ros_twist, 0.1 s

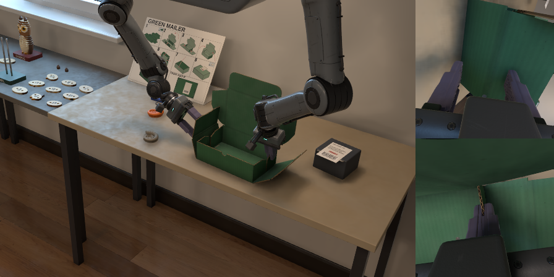R 258 -112 61, 38 0 -92, 0 -100 0, 2. L 229 175 77, -2 -87 -49, -1 -49 87, 60. Base. Camera -1133 -727 973, 73 46 -50, 55 -83 5

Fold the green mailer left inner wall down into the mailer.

right_twist: {linear: {x: 0.000, y: 0.000, z: 0.000}, angular: {x: 0.00, y: 0.00, z: 0.00}}
right_gripper: {position: 0.000}
left_twist: {linear: {x: -0.001, y: -0.091, z: 0.021}, angular: {x: 0.20, y: 0.00, z: -0.01}}
left_gripper: {position: 0.060}
cmd_vel: {linear: {x: 0.000, y: 0.000}, angular: {z: 0.00}}
